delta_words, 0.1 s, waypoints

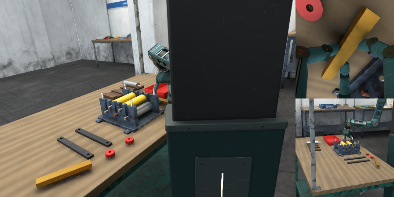R 54 383 947, -8 99 -7, -64 -11 -76, 38, tips 0 -19 149, 27 16 153, -27 16 154. Base. Camera 411, -3 36 93, 100 9 0

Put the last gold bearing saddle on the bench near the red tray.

R near 1 tipaway 0 open 5t500497500i503502500m497502500 B500500500
